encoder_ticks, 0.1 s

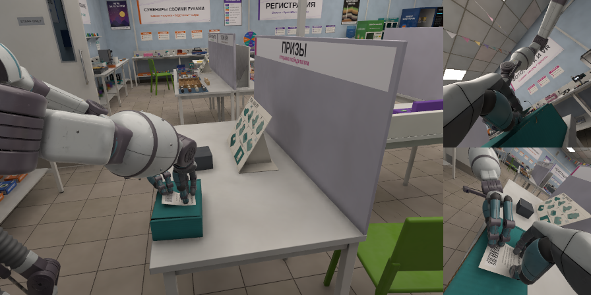R joints 112 38 -116 98 -76 29 153, 691 -41 880, 2 -1 -100, 26 97 0, 28, tips 21 34 153, 30 82 154, 6 83 154. L joints 59 49 -74 102 24 28 27, 617 -11 886, 34 -81 -47, -19 44 -88, 0, tips 20 -47 152, 29 -66 154, 6 -66 155. Torso joints 494. Base. Camera 690 -870 1400, 14 91 -39, 99 -17 -3
3326,2484,724,3163,1181,2383,3789,28,21,34,153,30,82,154,6,83,154,2719,2600,1206,3203,2317,2371,2360,0,20,-47,152,29,-66,154,6,-66,155,494,0,0,2048

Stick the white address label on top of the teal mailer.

3318,2484,722,3159,1178,2376,3783,28,22,34,153,30,82,155,6,83,154,2721,2600,1206,3203,2317,2371,2362,4,21,-43,152,29,-69,154,6,-70,155,493,0,0,2048
